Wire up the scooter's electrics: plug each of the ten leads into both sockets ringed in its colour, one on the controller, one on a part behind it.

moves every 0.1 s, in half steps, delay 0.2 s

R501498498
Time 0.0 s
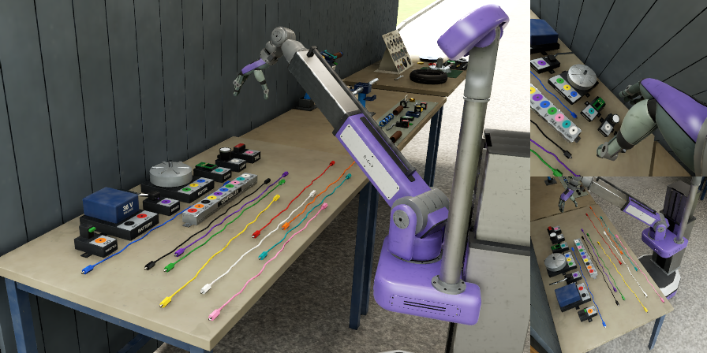C521 R486615748500600500404500529093t515490622i521603619m504605623r487605619l472601598e527579728

hold
Ri501500500r500493502l500498501
Ri502500500m501500500r500464501l501481507
Rm502500500r501442485l504457503
Rm502500500r503440464l509440481
Ri501500500r504464462l509453467
Rr503485473
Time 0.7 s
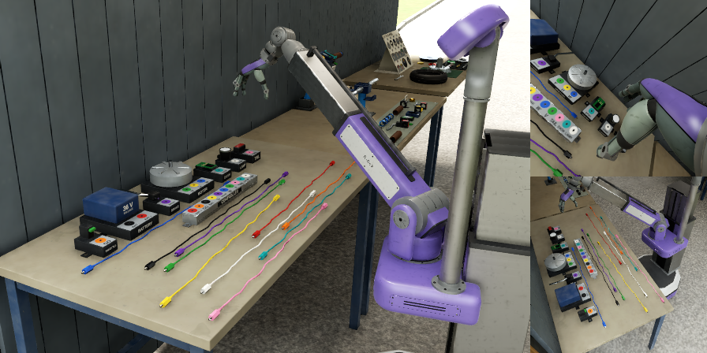C521 R486615748500600500404500529093t515490622i523603619m505605623r487569620l473580605e527579728

Rr501497492l502496488
Rr500499497l502499498
R502500501502502501500r500499498l501499498
R500500503503504502500
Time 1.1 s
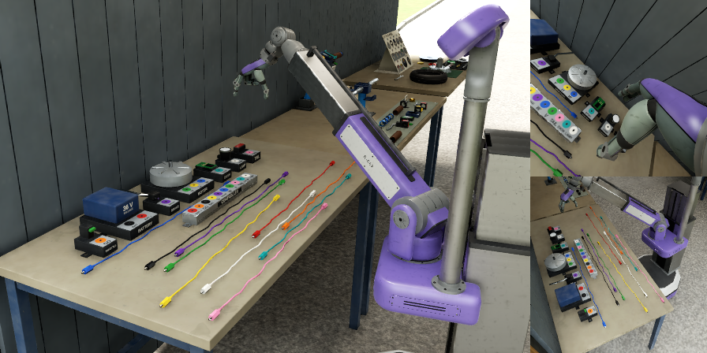C521 R486615748500600500404500529093t515490622i524603619m506605623r491532581l481533574e527579728

R498502506509510505500
R497504508517514508500r500500498l501500498
R494506511523520510500l501500499
R495508514530524513500
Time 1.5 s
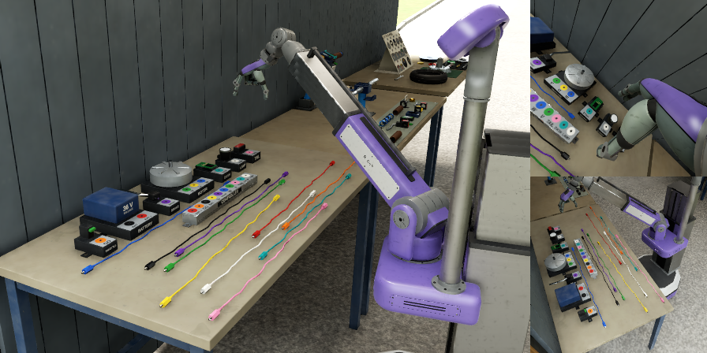C521 R485616749499600503405498533093t515490622i524603619m506605623r491531580l481532572e527580727

R494514518535528517500
R493518520541530519500
R492522524547530521500r500500499
R492526524553528523500
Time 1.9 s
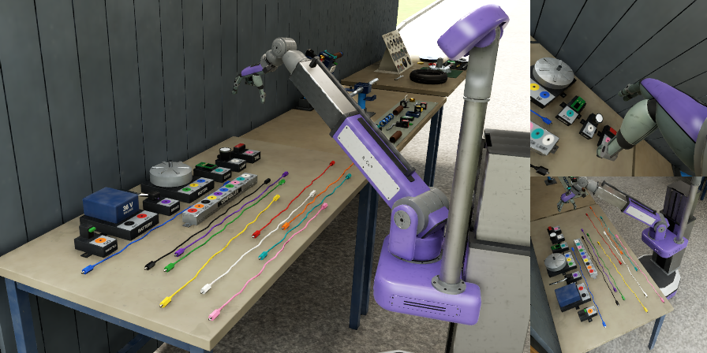C521 R484618753491597523413481546093t515490622i524603619m506605623r491531579l482532571e528588717

R493528522557522524500
R495532524560516524500
R496534522561506519500
R497534520562498515500
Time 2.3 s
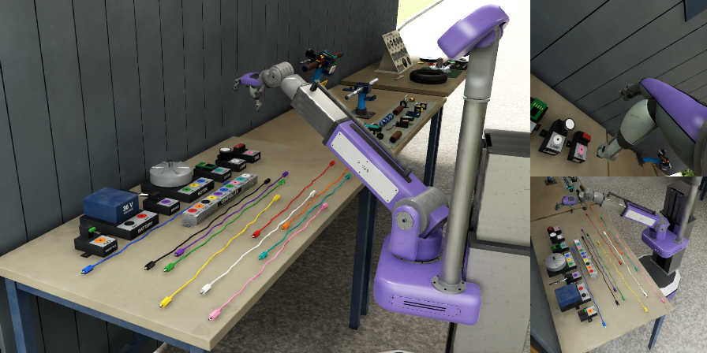C521 R481622759484580558428450549093t515490622i524603619m506605623r491531578l482532571e528607705

R498536519560488508500
R501538518557480501500
R503538512547476498500
R504526505528482496500
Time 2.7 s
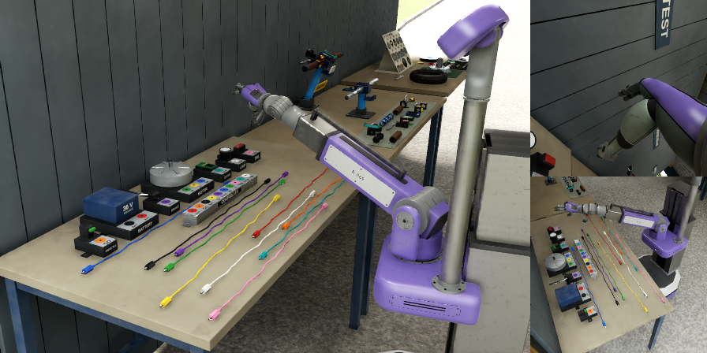C521 R480628765476547585436427522093t515490622i524603619m506605623r491531578l482532571e530631702

hold
R502500501503498500500
hold
hold
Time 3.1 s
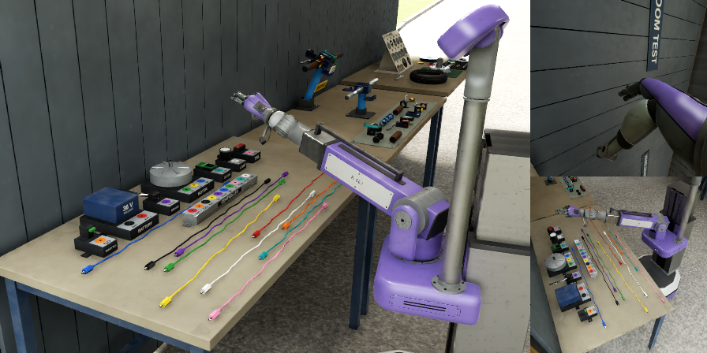C521 R480632767466527590434425497093t515490622i524603619m506605623r491531578l482532571e535643707

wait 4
R501496498
hold
hold
hold
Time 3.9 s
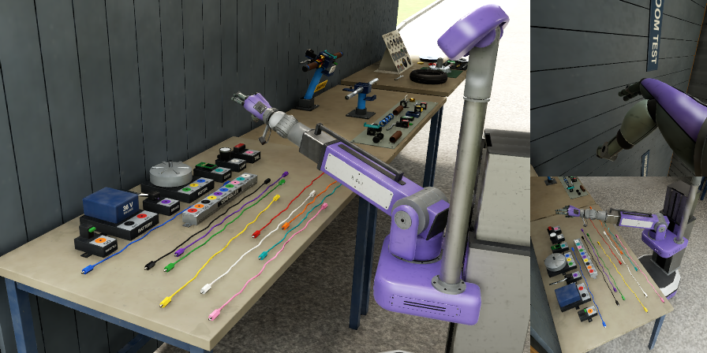C521 R480632767465527590434425497093t515490622i524603619m506605623r491531578l482532571e535643707

hold
R501492498e500494500
R501482498e500484500
R502472501e500474500
R502466501e500468500
R503456500e500458500
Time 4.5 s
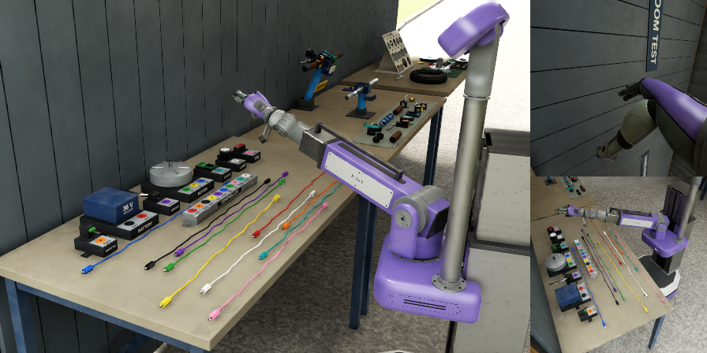C521 R480630766465527590434425497093t515490622i524603619m506605623r491531578l482532571e535641706

R503448500e498452499
R502442501e500446500
R502446501e497448500
R501450498e498452499
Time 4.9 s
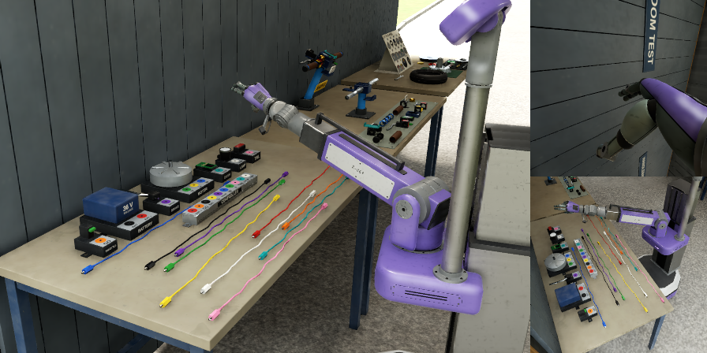C521 R480622766465527590434425497093t515490622i524603619m506605623r491531578l482532571e535633707

R501454498e498454499
R503454500e500456500
R503450500e500454500
R503456500e500458500
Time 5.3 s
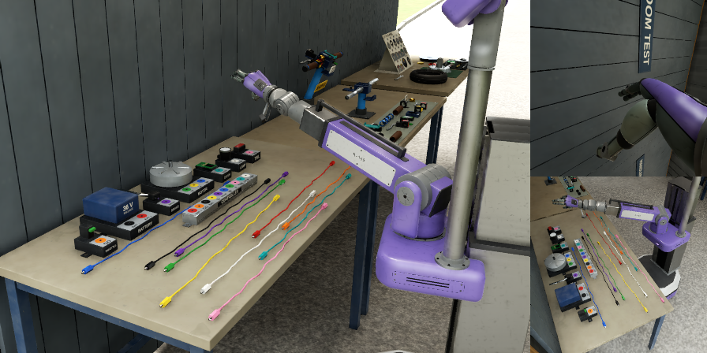C521 R480611766465527590434425497093t515490622i524603619m506605623r491531578l482532571e535622707

R500456500e499458502
R500456500e500456500
R500452500e497454500
R503452500e500454500
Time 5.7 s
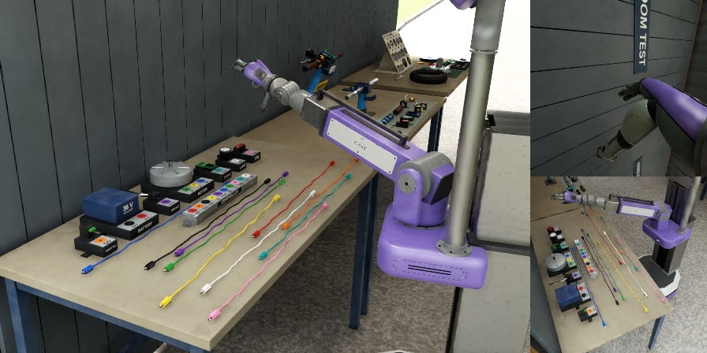C521 R480602766465527590434425497093t515490622i524603619m506605623r491531578l482532571e535613707

R503452500e500454500
R503454500e500456500
R501450498e497452500
R501452498e498454499
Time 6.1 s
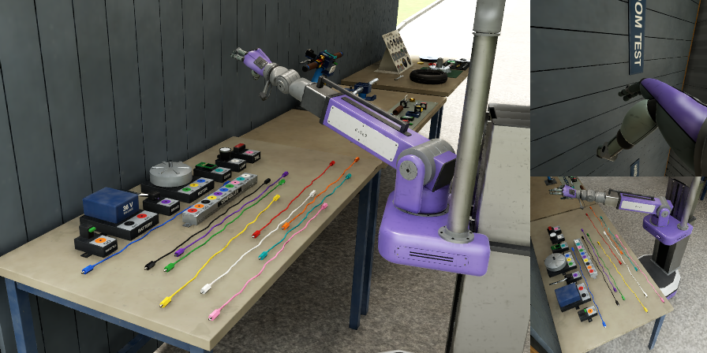C521 R480592766465527590434425497093t515490622i524603619m506605623r491531578l482532571e535603707

R500454500e497456500
R502454501e497456500
R503452500e500454500
R503452500e500454500
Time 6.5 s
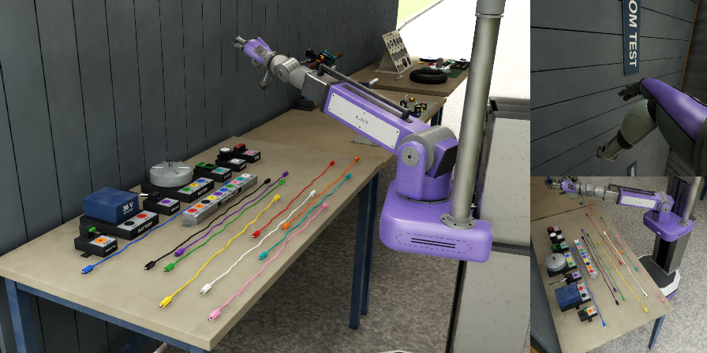C521 R480582766465527590434425497093t515490622i524603619m506605623r491531578l482532571e535594707

R501452498e498454499
R500456500e500456500
R502462501e499462502
R503472500e502472501
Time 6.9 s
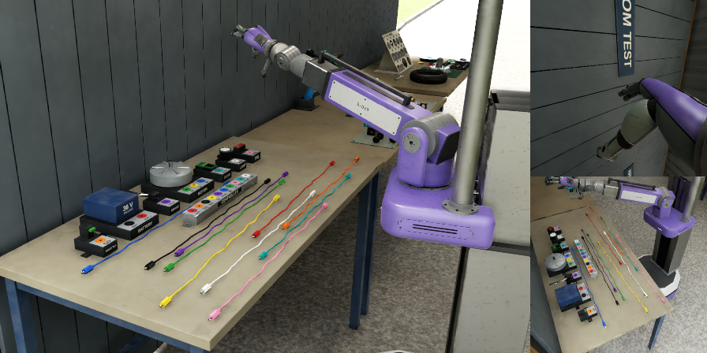C521 R480573766465527590434425497093t515490622i524603619m506605623r491531578l482532571e535584707

R503484500
R501494498
hold
hold
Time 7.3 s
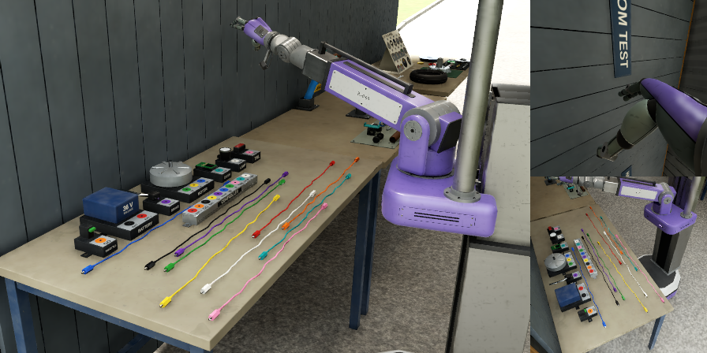C521 R480567767465527590434425497093t515490622i524603619m506605623r491531578l482532571e535578707

hold
B500499500
B499494500
B498486500
B497476500
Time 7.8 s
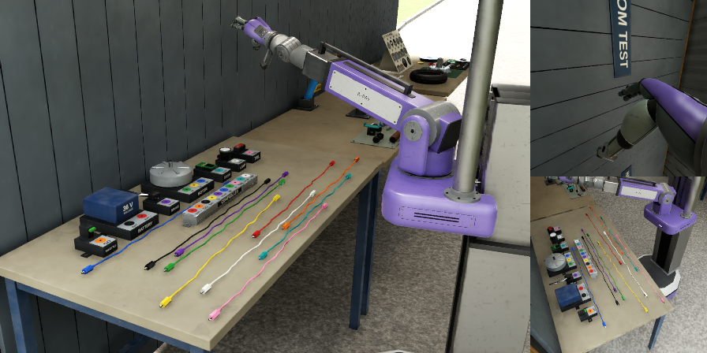C521 R480567766465527590434425497093t515490622i524603619m506605623r491531578l482532571e535578707

B495466500
B494457500
B493450500
B492443500
